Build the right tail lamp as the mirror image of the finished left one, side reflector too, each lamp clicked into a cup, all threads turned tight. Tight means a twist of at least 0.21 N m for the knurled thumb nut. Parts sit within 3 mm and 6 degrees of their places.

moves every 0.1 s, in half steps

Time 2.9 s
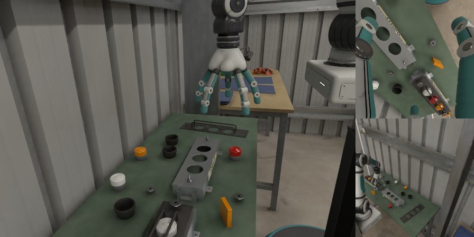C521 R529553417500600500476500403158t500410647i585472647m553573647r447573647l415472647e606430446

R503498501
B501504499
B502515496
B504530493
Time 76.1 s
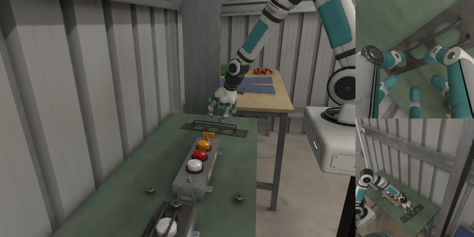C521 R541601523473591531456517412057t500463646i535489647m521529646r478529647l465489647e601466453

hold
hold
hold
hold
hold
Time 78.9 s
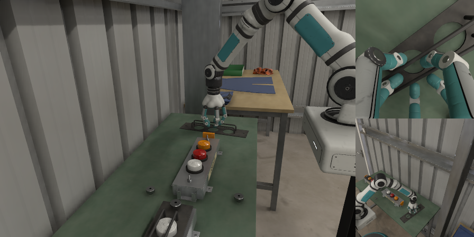C521 R535614527499600500457499410043t500467647i526491646m517523646r484522647l474491647e585482471

Ri496502500m497496500r503496500l505502500
Ri496501500m497496500r503496500
Ri496501500m497496500r500500499l505502500
Ri496501500m497496500l505502500
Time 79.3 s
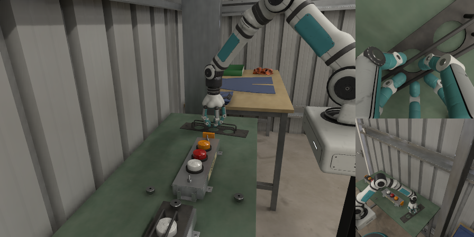C521 R535614527499600500457499410038t500466647i521493647m513519647r486520647l479493647e585482471

Ri495501500m500499500l505502500
Ri495501500l505502500
Ri495502500l505502500
Ri495502500l505502500
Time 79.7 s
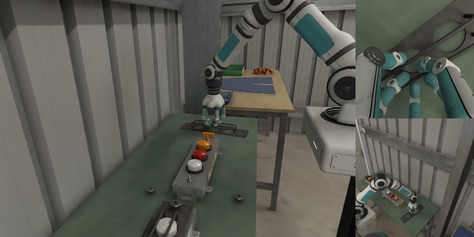C521 R535614527499600500457499410039t500466647i515495647m513519647r485520646l485495647e585482471

Ri495502500l506502500
Ri495502500l506501500
Ri495502500l506502500
Ri494502499l507502501
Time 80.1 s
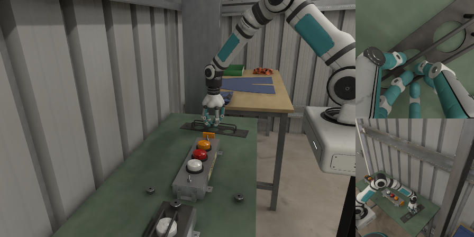C521 R535614527499600500457499410039t500466647i510497647m513519647r485521646l491497648e585482471

Ri493502501l507502501
Rt500501500i494502502m499498499l506502500
Rt500507497i492502493m494491495r505493496l510503491
Rt500513495i484505485m489485490r510487492l517506484
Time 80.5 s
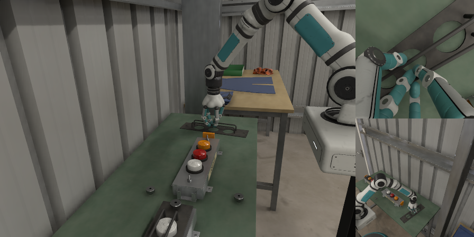C521 R535614527499600500457499410035t500468646i506499648m512518646r487518645l495499648e585482471

Rt500515494i480506481m487482488r512484490l521506481
R502498499i481505484m489483489r509487492l520506484
Rt500515494m491483490r507487493l519505486
Ri482505486m493483490r506488493
hold
R502496499r505487493
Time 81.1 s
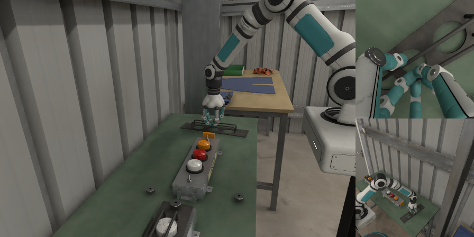C521 R535615527500600500457500410031t500468646i506499645m509517645r490517644l496499645e585482471

R502490499
R502480499m494483490
R501464497
R500450493500502500500
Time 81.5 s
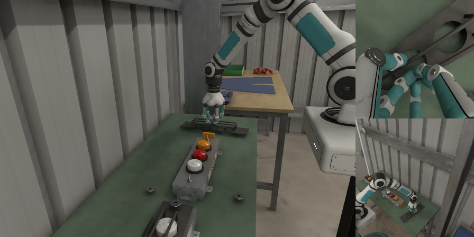C521 R535611527499600500457499410031t500468646i506499645m510516645r489517644l496499645e586481470

R495438480500510500500m495483491r504487494
R489434465500518500500
R484438444500526500500
R481446430500532500500
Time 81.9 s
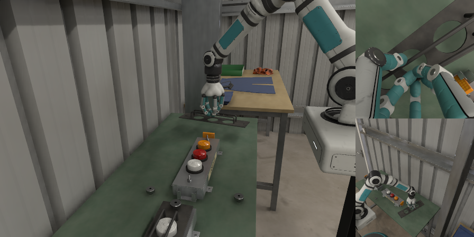C521 R533598520499600500446500416031t500468646i507499645m510516645r489516644l496499645e590474461

R477452421500538500500t500516493m496482491r503486494
R475460413499544498500
R475470408497546499500
R475478408498546501500
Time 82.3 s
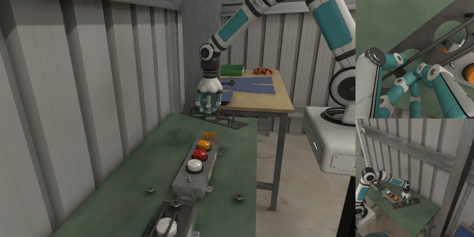C521 R528590501500600500422500437031t500468646i507499646m511516645r489516644l496499645e593468450

R472486408500546500500
R471492406500546500500m496482491r502486493
R473496405498548501500
R475498408498548501500
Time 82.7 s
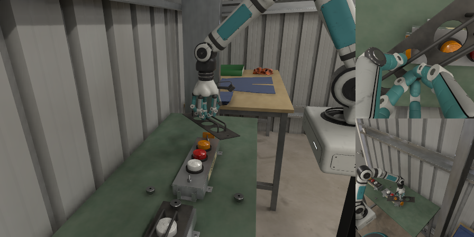C521 R521588480500600501405500468031t500468646i507498646m511516645r489516644l496499645e594465441

R475502413498544501500
R476506419498540501500
R479512424498538501500m497482491r501486493
R481514430498536501500
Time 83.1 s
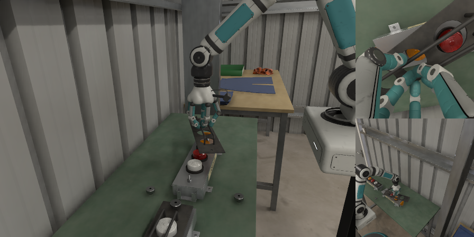C521 R516590462500600500400500499031t500468646i507498646m511516645r489516644l496499645e593465436

R482516437498534501500
R484518440498530501500
R486516448498526501500m498482491r500486494
R489510458499522498500
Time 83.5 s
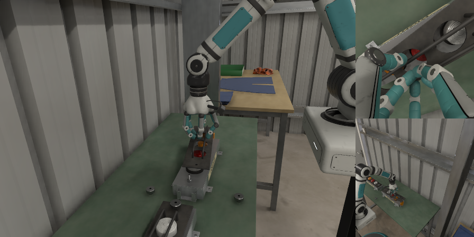C521 R512594450499600500402499519031t500468646i507498646m511516645r489516644l496499645e589466433

R492506470500516500500
R496504481498510501500
R500500493
hold
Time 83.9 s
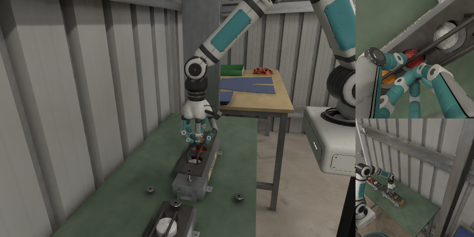C521 R510596444500600500405500530031t500468646i507498646m511515645r489516644l496499645e587467431

Rm499482492r499487495
hold
hold
hold
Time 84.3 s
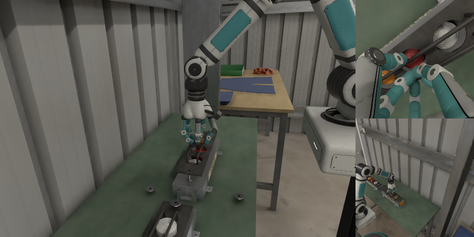C521 R510596444500600500405500530031t500468646i507498646m511515645r488516644l496499645e587467431

R504496502
hold
R502496503
hold
hold
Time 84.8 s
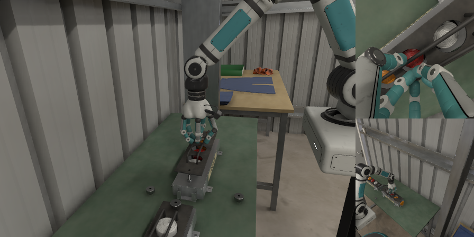C521 R510595444500600500405500530031t500468646i507498646m511515645r488516644l496499645e587467432

hold
R503498501501500497500
R503500501501502495500t500517492r498486495
R501504502500504493500
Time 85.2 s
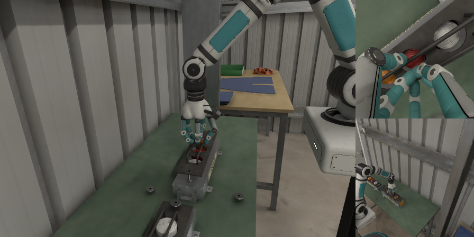C521 R510596444502600500405502531032t500468646i507498646m511515645r488516644l496499645e586467432

R501506502
R502508503501500497500
R504508502
R503508501
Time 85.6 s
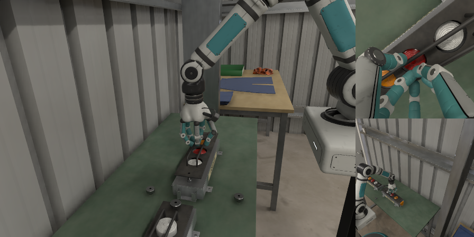C521 R510598444504600501405504531032t500468646i507498646m511516645r488516644l496499645e584469432

R503506501
R503506501
R503508501
R503508501
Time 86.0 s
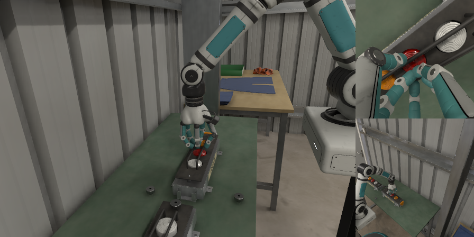C521 R510600444504600501405504531032t500468646i507498646m511516645r488516644l496499645e582469432

R503508501
R503508501
R501508502
R501506502
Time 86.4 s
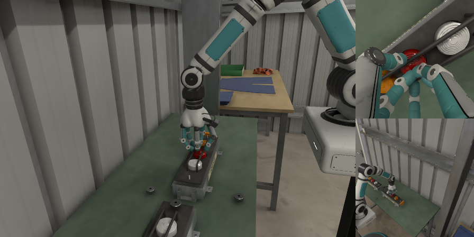C521 R510603444504600501405504531031t500467646i507498646m511515645r488516644l496498645e581470432

R503504501
hold
R501498502
R503498501
hold
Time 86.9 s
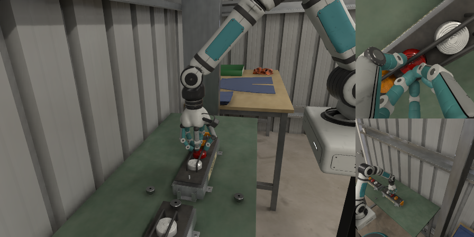C521 R510603444504600501405504531031t500467646i507498646m511515645r488516644l496498645e581470432

hold
R504498502
hold
Rt500516493i483505488m496486493r501489495l517506488
Rt500507497i492502495m499493497r500495498l508503495
Rt500499500i501500500m501500500r499500500l500499500
R503500501m501500500r499500500
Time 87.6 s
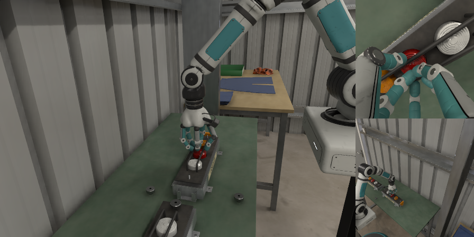C521 R510602444504600501405504531033t500466646i508498646m511516646r488517645l495498646e581470432

Rm501500500r499500500l499500500
Rt500499500i500500499m501500500r499500500
Rt500498500i501500499m502501500r498501500l498500499
Rt500494500i506498500m505505500r495505501l494499500
Rt500491500i513496500m510512500r491511501l486496500
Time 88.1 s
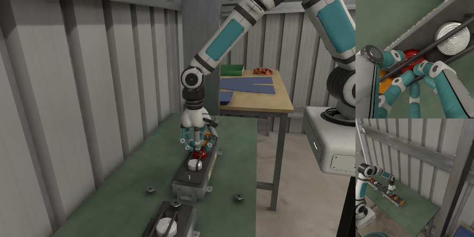C521 R510603444505600501405504531043t500461647i511496646m514520646r485520645l492497646e581470432

Rt500494500i517495501r493510501l483495501
Rt500498500i516495501m505507501r496506501l484495501
Rt500501500i514496501m501502501l486496501
Rt500502500l488496501
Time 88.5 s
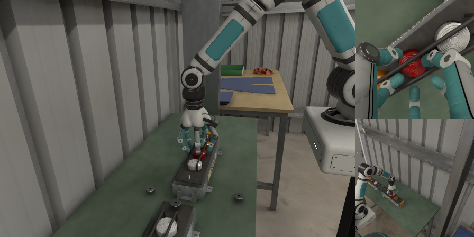C521 R510603444504600501405504531059t500457647i528491646m521529646r479528646l475492646e581470432

R501492502t500503500i505498500
R501486502t500501500i499500500l500501500
R500478496500494504500t500503500i496501500m498497500r502497500l503501500
R495474491501486509500t500506500m497496500r503497500
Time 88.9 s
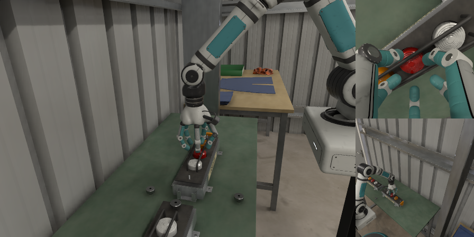C521 R509599443502600501404502528055t500461647i530490647m520527647r480527646l471491647e583469432

R487472482503476517500t500509500r503497500
R482474473504464523500t500505500i499500500
R476478466507452528500t500505500
R470484460508444530500t500503499i496501498m497496498r503496498l505502498
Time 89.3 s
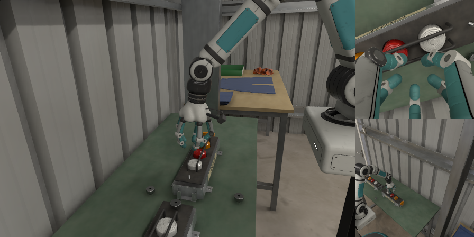C521 R504595437484599503401484498045t500469647i528491647m518524647r482525646l472491647e589466429

R461490453511436526500t500501500i501500500m500499500r499500500l500500499
R457494449513432523500t500501500i501500500m501501500r499500500l499500500
R455500445517428518500m501502501r499501501
R454504444521424516500
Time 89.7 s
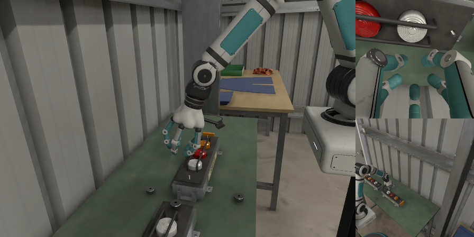C521 R493594425468595501420473446044t500470646i528491646m517524646r482524646l472491646e589466426

R454512444522426515500
R454518448521430516500
R461524453519440517500
R469524462518452515500
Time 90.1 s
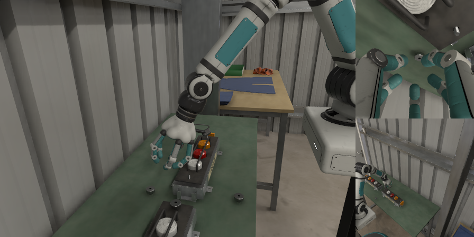C521 R483599414458591497458478412044t500470646i528491646m517525647r482524646l472491646e582469422

R481518474513464511500
R488512484508478509500
R496506493503488505500
R501500497501496502500
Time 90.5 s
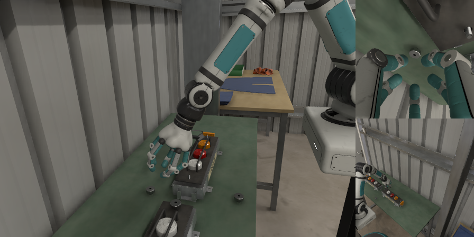C521 R480602410454589495474481405044t500470646i528491646m517525647r482524646l472491646e579471420

hold
hold
R498502501500500496500
R492508502500500488500
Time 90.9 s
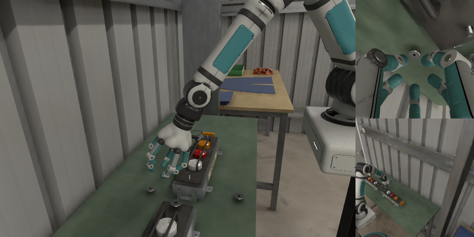C521 R480602410456590496473482405044t500470646i528491646m517525647r482524646l472491646e578472420

R482518501502500480500
R476528498502500471500
R470534496502500464500
R467536498505500460500
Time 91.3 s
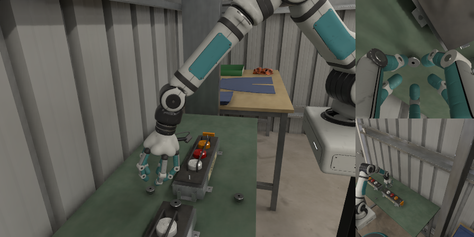C521 R474609410478598498470491405044t500470646i528491646m517525647r482524646l472491646e567480419

R472538500504500463500
R481536499502500471500
R490530499501500481500
R497524499500500488500
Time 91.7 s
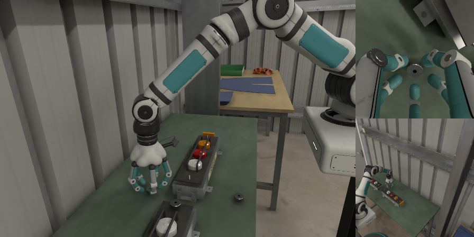C521 R470617409498600499469499405044t500470646i528491646m517525647r482524646l472491646e555493418

R500518500501500495500
R501510502501500497500t500501500i499500500m499498500r501499500l501500500
Rt500505500i496501500m497496500r503496500l504501500
Rm497496500
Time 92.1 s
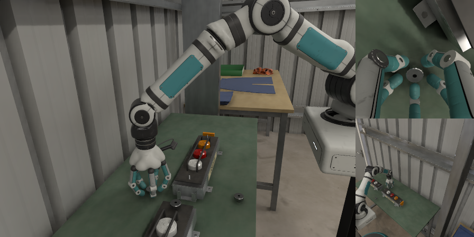C521 R470619409500600500469500405039t500473646i527491646m516522647r484522647l474491647e552496418

Rt500505500i496501500m497496500r503496500l505501500
Rt500505500i496501500m497495500r503496500l505502500
Rt500505500i496501500m497495500r503496500l505502500
Rt500505500i496501500m497495500r503496500l505502500
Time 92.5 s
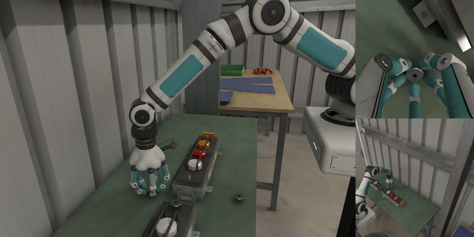C521 R470619409500600500469500405027t500479647i522493646m513517647r487518647l479493647e552496418

Rt500505500i496502500m497495500r503496500l505502500
Rt500499500i496502500m499499499r502498500l505502500
Rt500499499i496502500r500500499l501500499
Ri498501500r500500499l500500499
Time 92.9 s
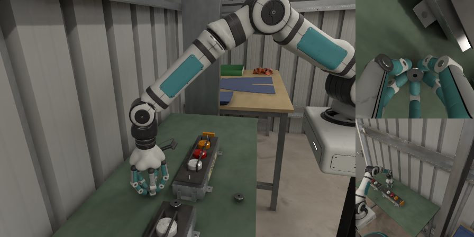C521 R470619409500600500469500405026t500479647i519494647m512517647r488517647l482494647e553496418

Rt500506498i495502497m495493497r505493497l507502497
Rt500511496i490503494m491488494r508488494l513504494
Rr508489494
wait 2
R503490501
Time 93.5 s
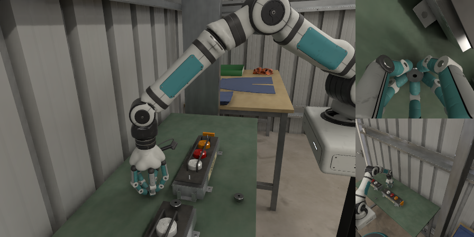C521 R470619409500600500469500405022t500481647i518494646m511516647r489516647l483494647e553496418

R503480501501498502500
R510462501500490504500
R522448501500478507500
R538436501499462510500
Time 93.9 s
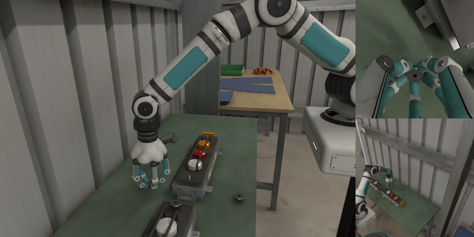C521 R471614409498600500474499403022t500481647i518494646m511516647r489516647l482494647e557490418

R550432499500444512500m492488493l512505494
R563440498504428511500t500510495i489504494m492487492r508488493l514505493
R573456499508418509500t500511494i488504493m491485490r509487491l515505491
R575472498507414500500t500512494i487505493m490485490r509486491l516505491
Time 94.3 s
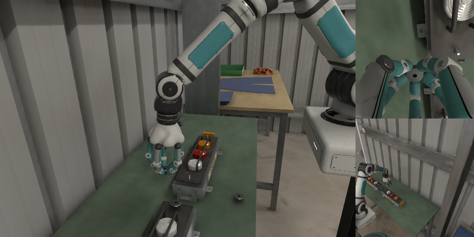C521 R485600409489599499528502404022t500481647i518494646m511515647r489516647l483494647e572476419

R571486498508416493500
R560496500507426489500
R550498499505440488500
R537500500503460489500
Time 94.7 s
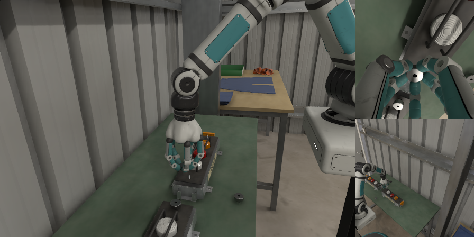C521 R498599408496600499574502433022t500481647i518494646m511515647r489515646l483494647e579471419

R523498500502476492500
R512498500500488496500
hold
hold
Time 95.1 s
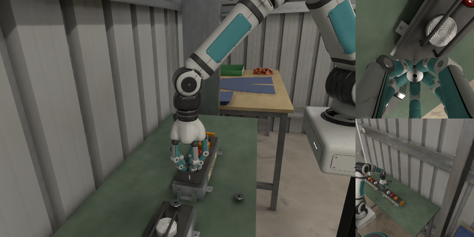C521 R501599408500600500582500442022t500481647i518494646m511515647r489515646l483494647e579471419

hold
R503500501502500499500
R503504501
R503506501
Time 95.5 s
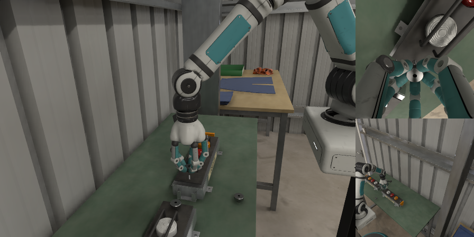C521 R501600408500600500582500442022t500481647i518494646m511515647r489515646l483494647e579472419

R501508502i488505493
R503510501
R503510501
R503508501
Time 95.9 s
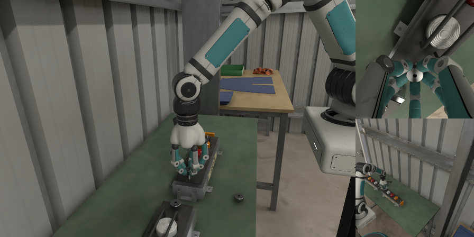C521 R501602408501600500582500442022t500481647i518494646m511515647r489515646l483494647e577472419

R501508502
R503508501
R504508502i489505494m490485490r507486492
R504510502
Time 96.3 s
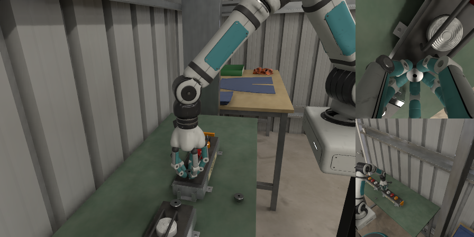C521 R501604408500600500582500442022t500481647i518494646m511515647r489515646l483494647e576473419

R503510501
R503508501
R503498501
hold
hold
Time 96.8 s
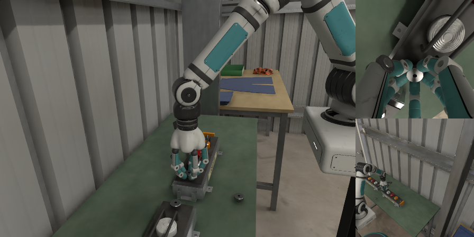C521 R501605408500600500582500442023t500480647i519494646m511516647r489516647l482494647e575474418

hold
R503498501t501513493l515506491
hold
Rt501512494m491485491
Rt500506497i495502497m496493496r504494496l507503496
Rt500499500i500500501m499500500r500499500l500500501
Ri501500500m500501500r499500500l499500500
Rr499500500
Rt500500499i501500499m500500499r499501499l499500499
Rt500499499i501500499m501501499
Rt500498500i502499500m502502500r499502500l498499500
Rt500498500
R503492501i501500500m501501500
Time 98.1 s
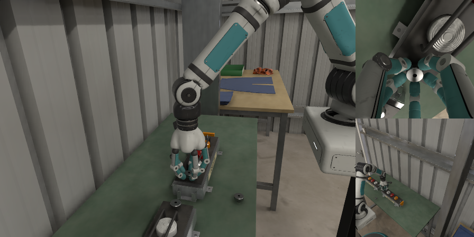C521 R501605408500600500582500442029t500477646i521493646m513518647r487518647l480493647e575474418

R502482503m499499500r500500501l500501500
R502478503t500504500i497501500m497496500r502497500l504502500
R503482501i496501501r503496500
Rt500505500
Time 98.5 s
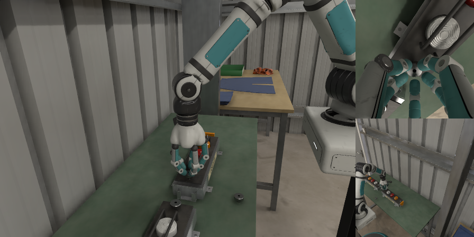C521 R501602408500600500582500442023t500480646i519494647m511515647r489516647l482494647e577472419

R501498502t500504499i495502498m496494497r504494497l507502497
Rt500513493i482506489m488484489r512484489l519506489
Rt500502499i496501498m498497498r502497498l503501498
R503504501t500497502i504499503m503505503r497504503l494499503
